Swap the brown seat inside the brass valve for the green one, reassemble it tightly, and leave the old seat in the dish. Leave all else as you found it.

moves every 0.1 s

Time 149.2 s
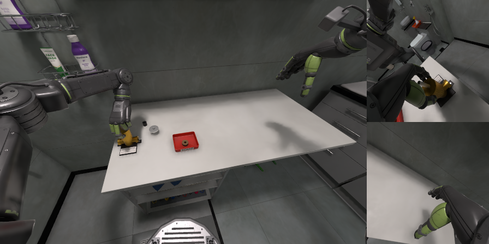C543 R590548342500600500498500600096t515488623i521606624m504606625r487607622l472604602e625546269 L434601339500600500504500600040t516483624i524426625m506428625r490457556l478458551e407542300

L499499499500496500500t501493499i500503499m500503499
L499499499501496500500t500501500i500499500m500499500
L499499499501495500500t501503500i500497500m500497500
L499499499500490500500t501505500i500495500m500496500
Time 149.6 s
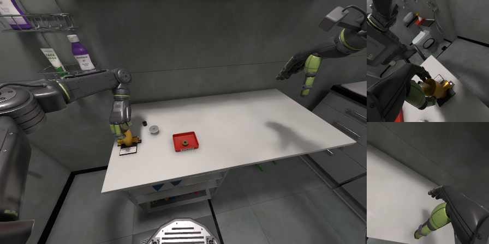C543 R590548342500600500498500600096t515488623i521606624m504606625r487607622l472604602e625546269 L434600339499600500496500600045t515485624i524424625m506426625r490457556l478458551e407543300

L499500499500483499500t501513500i500486500m500484500r500500503l500501501
L499500499501470499500t500510500i500488500m500486500r500502506l501502505e487501493
L499499499501457500500t500506500r500501504l500501504
L499499500500450500500i500498500r500502506l501501506
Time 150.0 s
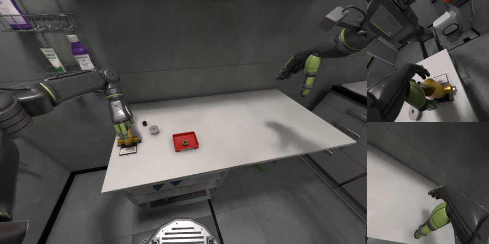C543 R590548342500600500498500600096t515488623i521606624m504606625r487607622l472604602e625546269 L434600340499600500447499585069t515496624i524412625m506412625r490458561l478460555e401543296

L499499500500448499500t500499500e467501473
L499499500501446499500l501501504
L499499499501445500500r500500502l500500502e464498463
L499499499501445500500
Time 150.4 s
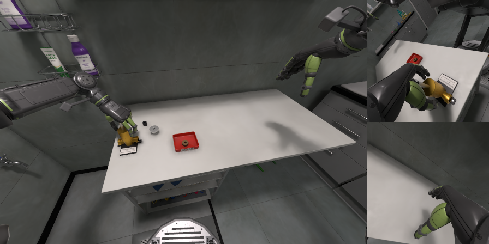C543 R590548342500600500498500600096t515488623i521606624m504606625r487607622l472604602e625546269 L434601340499600499402499519068t515495624i524411625m506411625r490459565l479461559e386543283

L499499499501447500500r500500501e472493460
L499499499501451499500
L500498499502454499500
L500498499501459500500
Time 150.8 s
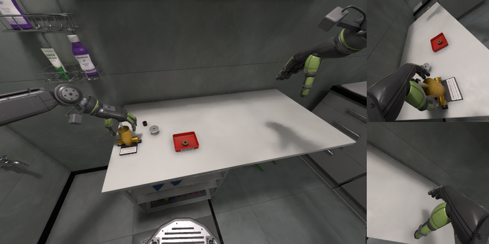C543 R590548342500600500498500600096t515488623i521606624m504606625r487607622l472604602e625546270 L434601340499600500411499455068t515495624i524411625m506411625r490459566l478461560e376541268

L500498499501464500500e495487484
L500499499500466500500
L500499498500467499500e497497492
L500499498500466500500e497510498
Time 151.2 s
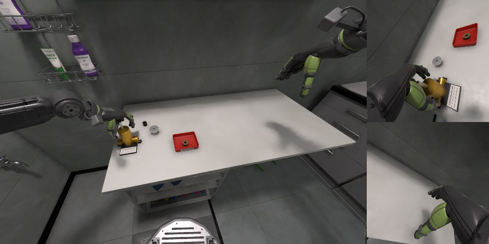C543 R590548342500600500498500600096t515488623i521606624m504606625r487607622l472604602e625546270 L434601340500600499450499413068t515495624i524411625m506411625r490459566l478461560e374537262

L500499499500465500500e499513504
L499498500501463500500e502510509
L499498500501458500500
L500499499501452500500
